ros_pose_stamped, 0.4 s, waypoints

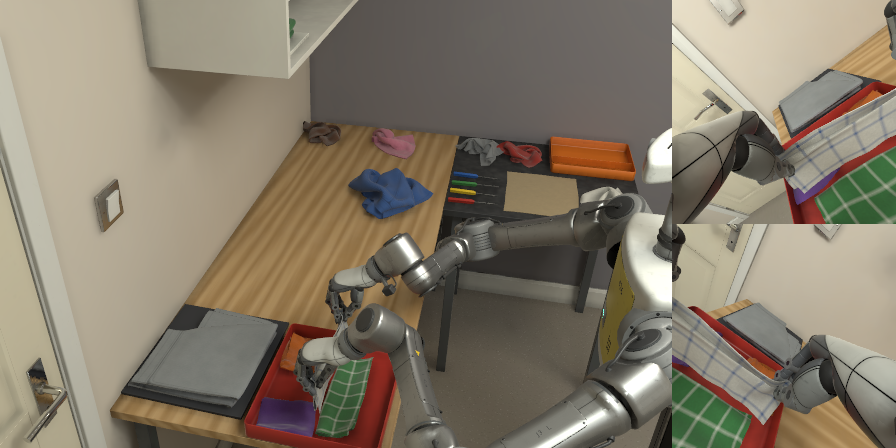R 705 -50 149, 11 0 -99, 99 1 11, 0, tips 18 46 133, 29 57 137, 7 57 136, -11 51 131. L 704 176 148, 11 0 -99, -99 -1 -11, 0, tips 18 -46 135, 18 -61 137, 6 -59 135, -11 -51 131. Base. Camera 398 1183 1195, 22 -82 -53, -97 -25 0
right_pose: {position: {x: 0.7050, y: -0.0503, z: 0.1490}, orientation: {x: 0.702, y: 0.710, z: 0.039, w: 0.038}}
right_gripper: {position: 0.0000}
right_thumb: {thumb_x: 0.0179, thumb_y: 0.0460, thumb_z: 0.1333}
right_index: {index_x: 0.0291, index_y: 0.0569, index_z: 0.1365}
right_middle: {middle_x: 0.0066, middle_y: 0.0574, middle_z: 0.1357}
right_ring: {ring_x: -0.0114, ring_y: 0.0513, ring_z: 0.1314}
left_pose: {position: {x: 0.7037, y: 0.1759, z: 0.1481}, orientation: {x: -0.710, y: 0.702, z: -0.039, w: 0.039}}
left_gripper: {position: 0.0000}
left_thumb: {thumb_x: 0.0177, thumb_y: -0.0460, thumb_z: 0.1348}
left_index: {index_x: 0.0178, index_y: -0.0614, index_z: 0.1367}
left_middle: {middle_x: 0.0062, middle_y: -0.0594, middle_z: 0.1352}
left_ring: {ring_x: -0.0113, ring_y: -0.0511, ring_z: 0.1315}
base: {forward: 0.0000, left: 0.0000, turn_left: 0.000}

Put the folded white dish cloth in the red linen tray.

right_pose: {position: {x: 0.7344, y: -0.0506, z: 0.1242}, orientation: {x: 0.702, y: 0.709, z: 0.051, w: 0.049}}
right_thumb: {thumb_x: 0.0209, thumb_y: 0.0710, thumb_z: 0.1213}
right_index: {index_x: 0.0204, index_y: 0.0373, index_z: 0.1278}
right_middle: {middle_x: 0.0057, middle_y: 0.0486, middle_z: 0.1312}
left_pose: {position: {x: 0.7319, y: 0.1763, z: 0.1240}, orientation: {x: -0.709, y: 0.702, z: -0.052, w: 0.051}}
left_thumb: {thumb_x: 0.0215, thumb_y: -0.0760, thumb_z: 0.1204}
left_index: {index_x: 0.0209, index_y: -0.0393, index_z: 0.1278}
left_middle: {middle_x: 0.0056, middle_y: -0.0498, middle_z: 0.1311}
base: {forward: 0.0000, left: 0.0002, turn_left: 0.000}
